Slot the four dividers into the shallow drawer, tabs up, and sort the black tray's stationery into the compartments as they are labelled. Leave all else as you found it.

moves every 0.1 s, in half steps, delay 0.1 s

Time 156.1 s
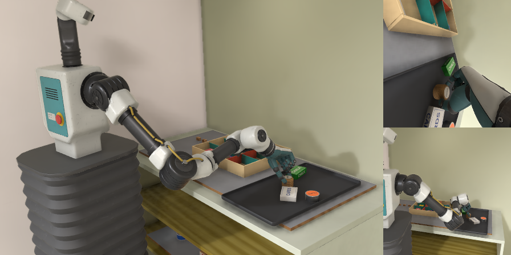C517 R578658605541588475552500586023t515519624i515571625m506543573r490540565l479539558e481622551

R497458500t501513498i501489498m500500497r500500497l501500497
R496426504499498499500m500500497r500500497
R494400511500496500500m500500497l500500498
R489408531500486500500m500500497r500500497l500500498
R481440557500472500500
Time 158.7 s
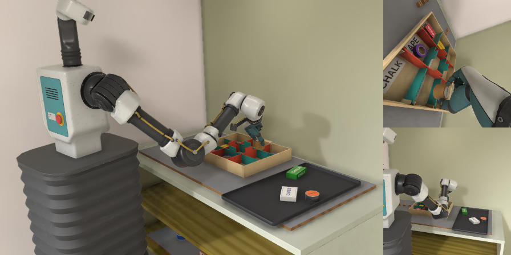C517 R560641662545588518463500593023t515520624i515571625m506545563r490543556l478542551e488624592

R497534497
R497558497
R496570499
R497562500
R497550500
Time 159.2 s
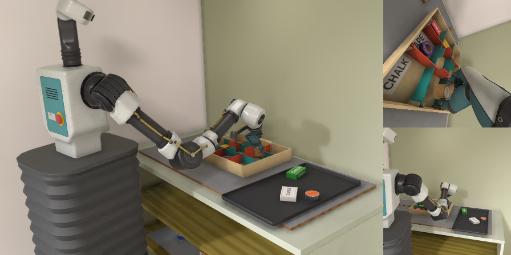C517 R560652661545588518463500593023t515520624i515571625m506545563r490543556l478542551e485627591

R497528500
hold
R497500500
hold
hold
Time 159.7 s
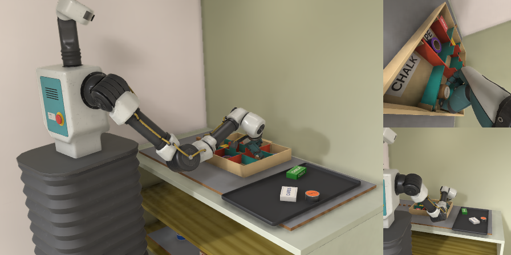C517 R560658661545588518463500593023t515520624i515571625m506545563r490543556l478542551e484628591

Rt500509498i502491498
Rt500503500i501497500
R497496500t500499500i500501500
Rt500497500i499503500
Rt500495500i499505500
Rt500494500i500507500m500499505r500498504l500498504
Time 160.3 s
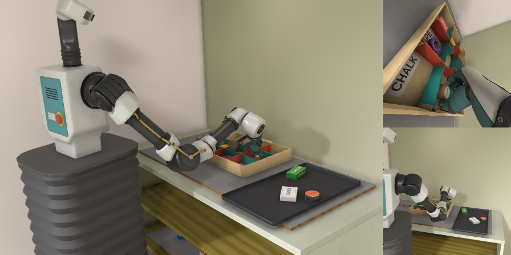C517 R560658661545588518463500593028t515517624i514574626m506545563r490543556l478542551e484628591

Rt500497500m500498507r500499504l500499503
Ri501502500m500499508r500498507l501498506
Rt500501500m500500506l500499503
Rm500500505r500500504l500500503
R497492500r500500502l500500502
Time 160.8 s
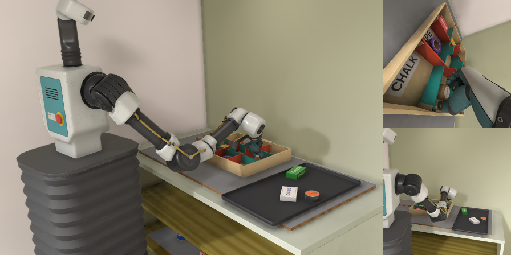C517 R560658661545588518463500593032t515514624i515579626m506543573r490540563l478540557e484628591

R497470500r500500502
R499444499
R503418494500504500500r500500501l501500501
R508410489501512501500
R520434477501524501500
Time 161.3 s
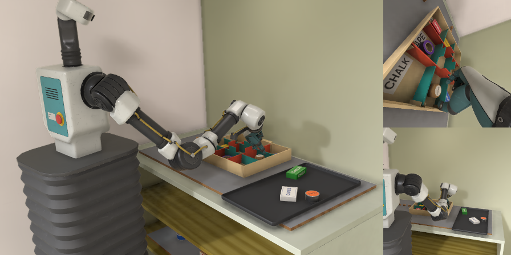C517 R561645660545588517466500594031t515515624i515579626m506543574r490541566l479540559e487625590

R531472466501534504500
R539498460500542506500
R539502460500542506500
R539500460500542506500
R538500459501542504500
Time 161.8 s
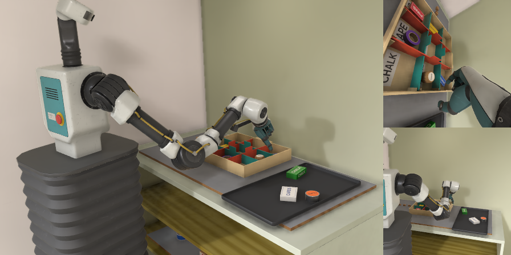C517 R571642651544590503497498600031t515515624i515579626m506543574r490541566l479540559e489624587

R538500459501542504500
R538500459501542504500
R539500460500542506500
R539500460500542506500
R539500460499542504500
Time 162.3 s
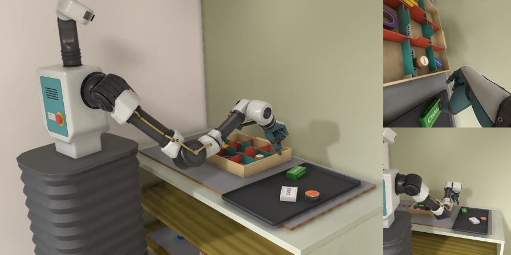C517 R580644641538592489531498595031t515515624i515579626m506543574r490541566l479540559e490622587

R539500457500542503500
R539500460500542503500
R538498462501540504500
R529498470500532503500
R520498477500522503500
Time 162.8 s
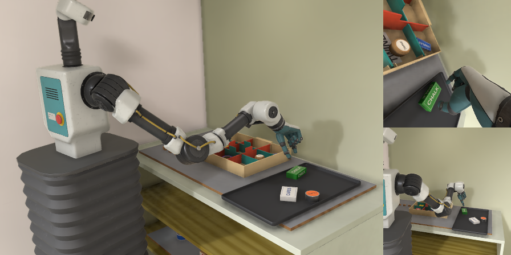C517 R589645632530593479558500581031t515515624i515579626m506543574r490541566l479540559e492620589

R507498487499512501500
hold
hold
hold
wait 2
R499498501t500494500i500506500
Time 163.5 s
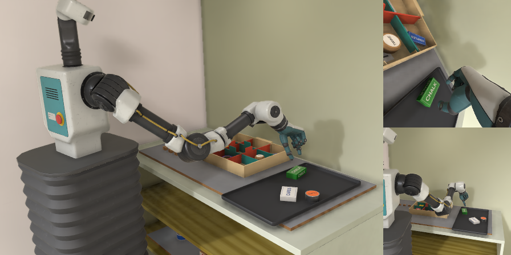C517 R591645629527593477564501577031t515515624i515579626m506543574r490541566l479540559e493618590

Rt500482500i500518500
R497500500t500477500i500520500
R497500500i500517499
R496502499
R497500500
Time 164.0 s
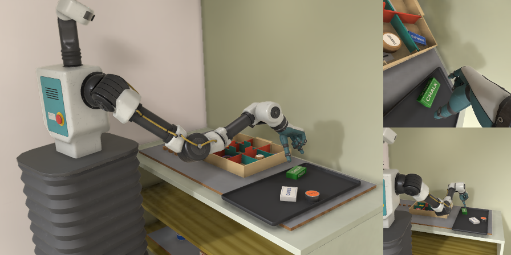C517 R591646629527593477564501577066t515491624i515601625m506543574r490541566l479540559e493619591

R497502500
R497502500
hold
R496502499
hold
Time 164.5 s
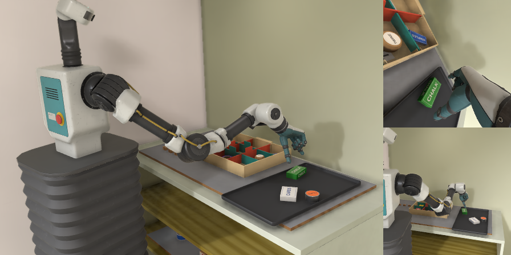C517 R591647629527593477564501577066t515491624i515601625m506543574r490541566l479540559e493619591

R497504500
R497516503
R497530503
R499544501
R499550501
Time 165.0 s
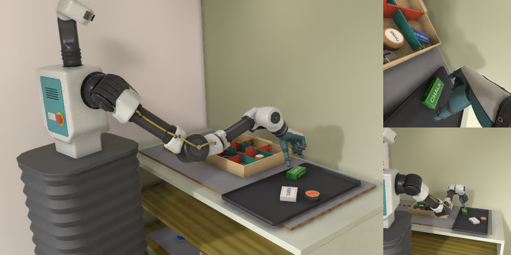C517 R591652630527593477564501577066t515491624i515601625m506543574r490541566l479540559e492620591

R499546501
R497534500
R497516500
R497504500
hold
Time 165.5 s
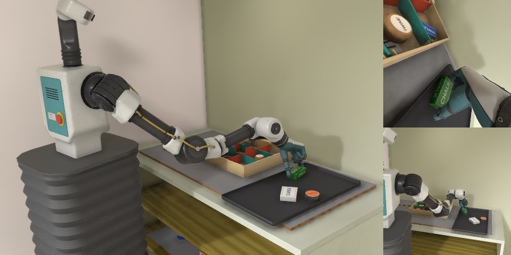C517 R592661630527593477564501577066t515491624i515601625m506543574r490541566l479540559e491621592

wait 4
R496494499
hold
R496494499
hold
hold
Rt500506500i500496500
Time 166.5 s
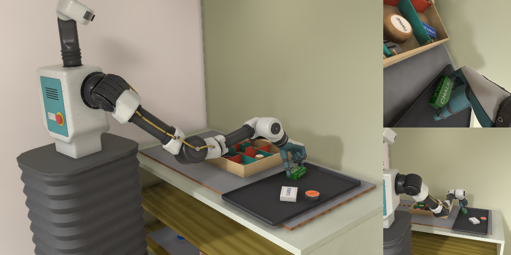C517 R591660630527593477564501577066t515491624i515601625m506543574r490541566l479540559e491621592

Ri500496500
Rt500506500i500498500
Rt500506500i500507498
Rt500505501i500504499
Rt500508502i500497501m500500498r500500498l500500499
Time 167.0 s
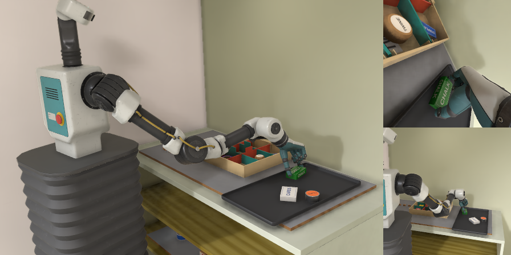C517 R591660630527593477564501577057t515498624i515597626m506543574r490541566l479540559e491621592

Rt500509502i500489502m500500497r500500497l500500497
Rm500500497
R497482500m500500497r500500497
R497456500t500509500i500493501m500500497r500500497l501501498
R493422501501498499500m500500497l501501498
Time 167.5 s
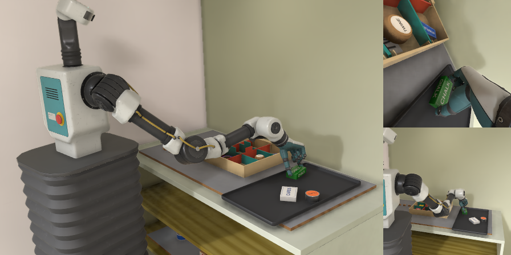C517 R592658630527593477564501577054t515500625i515594627m506543570r490541561l479540556e491621592

R483396506501494499500m500500497r500500497l500501498
R460406512500484500500t500510500i500491501m500500497l500500498
R434442522500470500500i500490501m500500497r500501497l500500498
R413480529499460501500
R405496530499456501500m500501498l500501498
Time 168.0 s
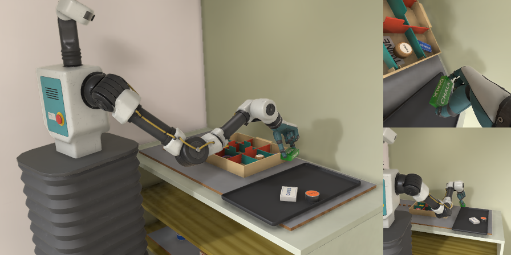C517 R581642633531593482551500586054t515500624i515594627m506543565r490541558l479541552e490622585

R403500533499456501500t501511501m500501498r499501498
R403502533500456500500
R405502533501456501500
R405502533501454501500
R407500532500456503500
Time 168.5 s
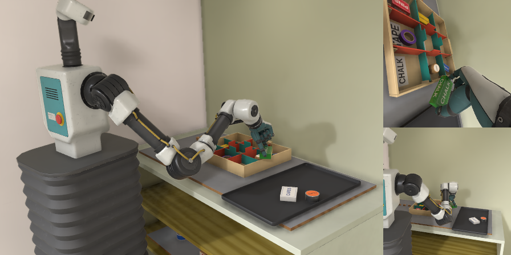C517 R560642642536593494517500599054t515501625i515594627m506544563r490542556l478542551e484628576

R407500532499456501500
R420500530499462501500
R437500525501470501500
R459500516501480501500
R479498507t499510501m500501499r500501500
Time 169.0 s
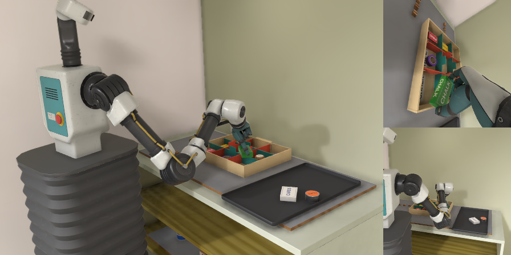C517 R543643648536593503489501599054t515501625i515594626m506544563r490542556l478542551e479631574

hold
hold
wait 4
R499498501
hold
hold
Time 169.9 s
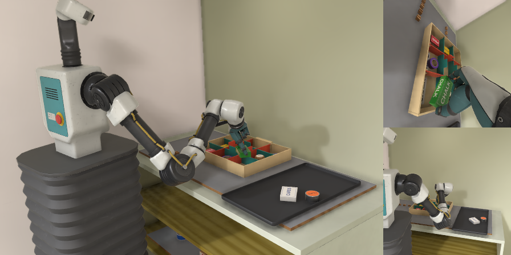C517 R542643648535593504487501599054t514500625i515594627m506545562r490543556l478542551e479631574

hold
R499500499
R500506497501500499500
R500522497
R499534499
R497544500
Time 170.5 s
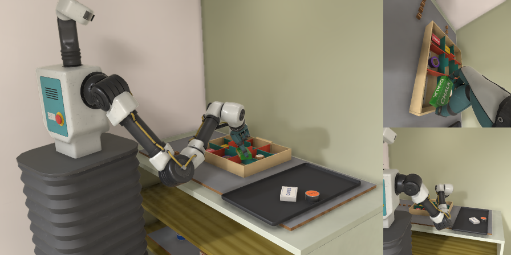C517 R543647648536593505487500599054t514500625i515594627m506545562r490543556l478542551e478632573

R497544500
R496544501
R497546500
R500540500
R501530499
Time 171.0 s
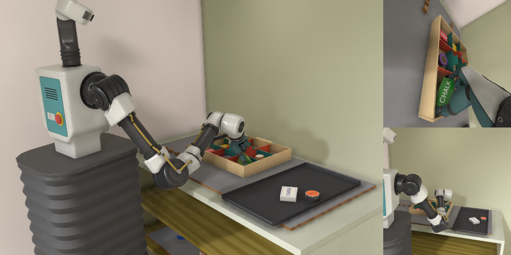C517 R542658648536593505487500599054t514501625i515595626m506545562r490543556l478542551e473635574

Rt502508501i501489502
R499508499
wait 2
R500504500t502506500i500491501
R500502500t501502500i500497500
Rt500499500i500501500
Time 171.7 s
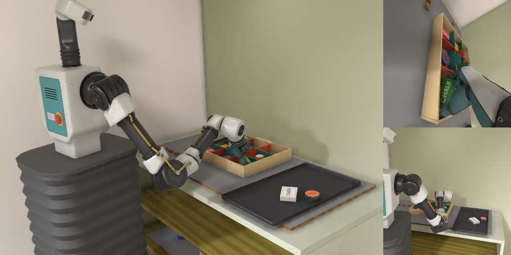C517 R542659648536593505487500599054t514501625i515596626m506545562r490543556l478542551e473636574

R499496499t500498500i500502500
R499476499
R500448500t500498500
R503410497501502499500
R507394487501506499500t497498500i500498501
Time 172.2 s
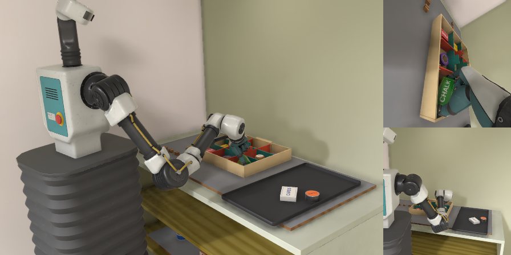C517 R542654648536593505488500599056t516501625i515599626m506545562r490543556l478542551e476634573

R525418460500518497500i500497501
R542462435497532497500t500496500m500499504r500498502l500499502
R556492418497540497500t501496500i500501499m500499506r500497504l500498505
R557498416499542496500i500502499r500498506l500499504
R559500418497542494500t501498500i500503499m500500506
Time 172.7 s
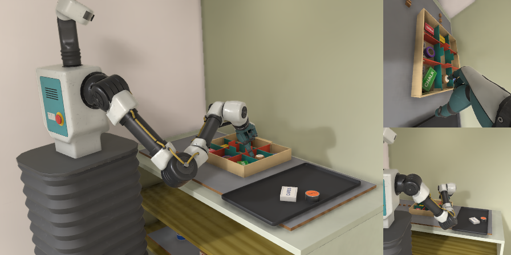C517 R550642637538593497505501600059t514496625i515596627m506544566r490541558l478540553e482626562

R559502418497542494500m500500506l501500502
R559502418497542494500m500499505r500500502
R559500418497542494500r500500502l500500502
R559500418497542494500r500500502l500500502
R560500416497542494500r500500502
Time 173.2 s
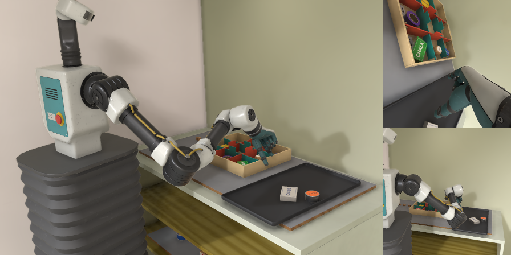C517 R566643614537591481543502590062t515494625i515599626m506543574r490540564l478540557e485615546

R560502416497542494500r500500502
R560502416496542496500l501500501
R559502418496542496500
R559500418497542494500l500499501
R557502419497540494500l500499501
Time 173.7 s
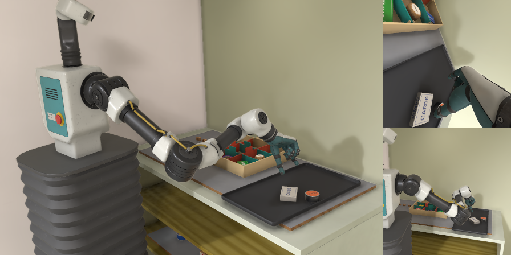C517 R581644593531589467571502570062t515494625i515599626m506543574r490540566l479540559e487611544

R555500425497538494500
R543500439497532497500
R532498456497524497500
R515498476
hold
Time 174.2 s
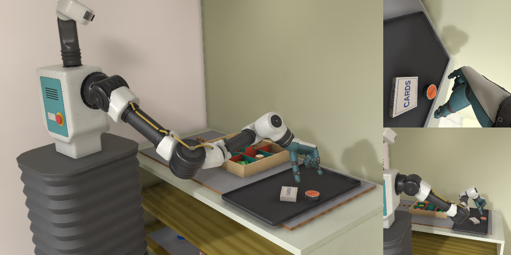C517 R592645578523588458587501549062t515494625i515599626m506543574r490540566l478539560e490612549

R497496500499500499500
hold
hold
hold
R499516501t500510500i499489500
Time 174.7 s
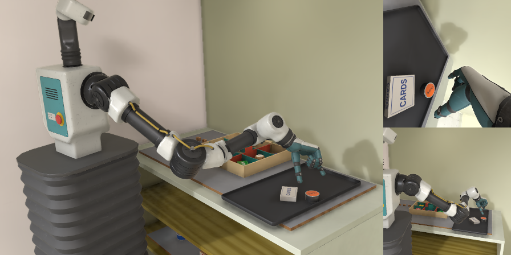C517 R592645577523587458587500549062t515494625i515599626m506543574r490540566l478539560e489612549

R499538501
R500558500t500509499i500490499
R500560500t500506499i500498499
R500554500t500502500i500497500
R499542501
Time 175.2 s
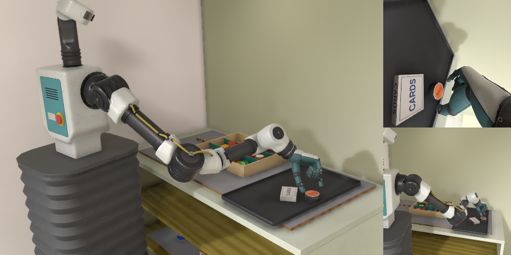C517 R593656577523588458587501549044t515507624i515587625m506543574r490540566l478539560e488616552

R499522501t500504500i500492500m500500499r500500499l500500499
Rt500502500i500499500m500500501r500501500l501500500
Rt500502500i500497500m499500500r500500499
Ri500504500m500500501r500500501
hold
Rt500503500i500495500
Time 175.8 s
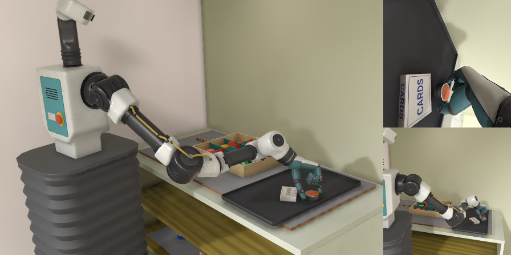C517 R593660577523587458587500549040t515509625i515584625m506543574r490540566l479539560e487619555

Ri500495500
Rt500503500i500495500
Rt500503500i500495500
Rt500503500i500495500
Rt500503500i500495500
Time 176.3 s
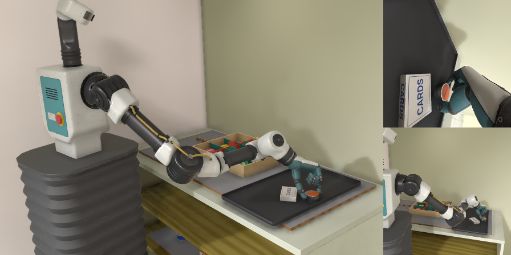C517 R593660577523587458587500549033t515513625i515577625m506543574r490540566l479539560e487619555

Rt500504500i500494500
Rt500504500i500494500
Rt500502500i500498500
Rt501506499i501495499m500500499r500500498l500500499
Rt501511498i502490498m500500497r500500497l500500497
Rt501512498i502488497
R497482500t500513498i501487497m500500497r500500497l501500497
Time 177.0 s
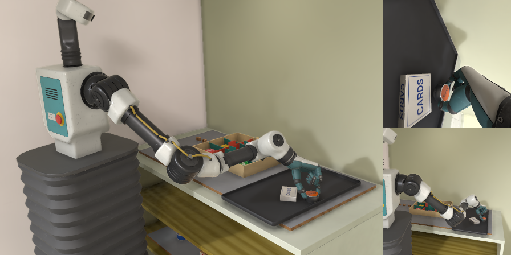C517 R593660577523587458587500549027t515516624i515573626m507543572r490540564l479539558e487619555

R497458500m500500497r500500497l501501497
R497426506t501513498i501488498m500500497
R494400514500498500500m500500497r500500497l500500498
R485408541500494500500m500500497l500500498
R472438577500486500500m500500497r500501497l500500498
